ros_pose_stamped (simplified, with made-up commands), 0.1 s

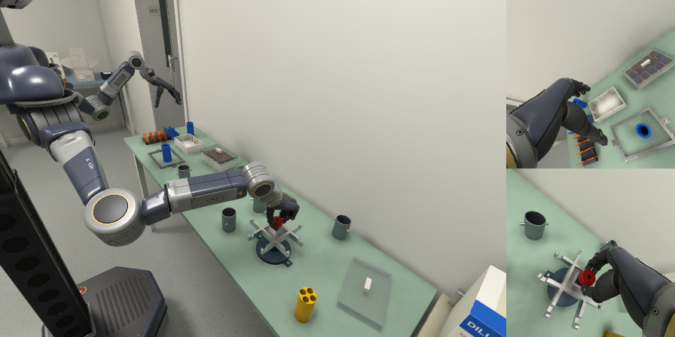R 534 -541 136, 0 1 -100, 100 0 0, 27, tips 15 25 124, 24 68 125, 6 67 125, -10 43 56, -22 42 51. L 546 301 292, 0 0 -100, -100 0 0, 96, tips 15 12 123, 21 -106 124, 4 -106 125, -13 -107 122, -28 -104 102. Base. Camera 99 -908 657, 56 65 -51, 77 -63 5
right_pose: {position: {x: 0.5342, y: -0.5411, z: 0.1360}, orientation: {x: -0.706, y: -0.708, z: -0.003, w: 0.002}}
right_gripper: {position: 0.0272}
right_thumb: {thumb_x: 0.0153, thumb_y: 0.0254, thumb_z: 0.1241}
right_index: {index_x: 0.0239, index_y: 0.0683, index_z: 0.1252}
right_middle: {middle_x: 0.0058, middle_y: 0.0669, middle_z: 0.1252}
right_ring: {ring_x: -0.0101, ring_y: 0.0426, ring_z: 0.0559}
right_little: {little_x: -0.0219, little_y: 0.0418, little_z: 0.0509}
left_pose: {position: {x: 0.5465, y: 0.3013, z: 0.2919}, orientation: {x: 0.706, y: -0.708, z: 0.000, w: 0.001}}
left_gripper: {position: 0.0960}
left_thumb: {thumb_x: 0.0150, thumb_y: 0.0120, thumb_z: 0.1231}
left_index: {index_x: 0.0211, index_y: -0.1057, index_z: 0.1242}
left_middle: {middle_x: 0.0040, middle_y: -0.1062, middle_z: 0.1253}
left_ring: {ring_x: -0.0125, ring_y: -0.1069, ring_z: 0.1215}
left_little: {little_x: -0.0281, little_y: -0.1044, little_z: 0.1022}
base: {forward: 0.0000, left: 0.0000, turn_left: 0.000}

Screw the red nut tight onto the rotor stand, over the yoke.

right_pose: {position: {x: 0.5335, y: -0.5411, z: 0.1326}, orientation: {x: -0.731, y: -0.683, z: -0.002, w: 0.002}}
right_gripper: {position: 0.0122}
right_thumb: {thumb_x: 0.0184, thumb_y: 0.0542, thumb_z: 0.1135}
right_index: {index_x: 0.0217, index_y: 0.0521, index_z: 0.1202}
right_middle: {middle_x: 0.0053, middle_y: 0.0521, middle_z: 0.1189}
right_ring: {ring_x: -0.0106, ring_y: 0.0421, ring_z: 0.0564}
right_little: {little_x: -0.0214, little_y: 0.0414, little_z: 0.0513}
left_pose: {position: {x: 0.5462, y: 0.3012, z: 0.2921}, orientation: {x: 0.706, y: -0.708, z: 0.001, w: 0.001}}
base: {forward: -0.0001, left: 0.0000, turn_left: 0.000}
